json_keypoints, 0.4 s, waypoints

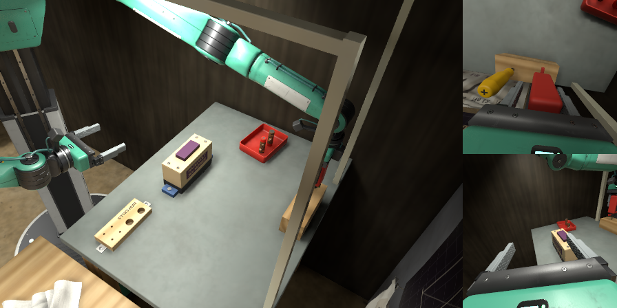R 274 214 233, -40 91 -11, 92 40 1, 110. L 565 749 166, 1 0 -100, -54 84 0, 70. Camera 1068 178 903, -63 34 -70, 43 90 6
{"right": {"points": [322.2, 104.5, 245.8, 214.9, 187.8, 232.2, 334.0, 239.9, 232.9]}, "left": {"points": [564.1, 748.4, 285.8, 540.9, 786.5, 165.7, 589.5, 711.0, 165.9]}}

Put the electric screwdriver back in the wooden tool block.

{"right": {"points": [322.1, 104.5, 245.9, 214.8, 187.8, 232.3, 334.0, 239.8, 233.0]}, "left": {"points": [564.4, 748.4, 311.2, 541.1, 786.5, 191.1, 589.8, 711.0, 191.3]}}
